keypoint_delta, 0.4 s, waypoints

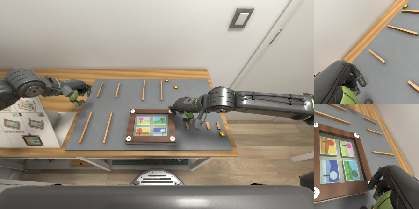R 103 480 274, 0 100 -2, -76 1 65, 22, tips 17 21 107, 17 73 108, 7 43 74, -10 41 65, -21 38 58. L -326 435 343, 0 100 -1, -25 -1 -97, 14, tips 17 -26 106, 17 -67 108, 6 -44 74, -10 -40 66, -21 -39 60. Base. Head 0 54. Camera 570, 0 81 59, 100 0 0

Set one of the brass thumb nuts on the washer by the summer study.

R531505573491501488510501515t500500500i500499500m500500501r500499501l500501501 L500500500499500495501500504t500500500i500500500m500500500r500500500l500500500 B500500500 E501500
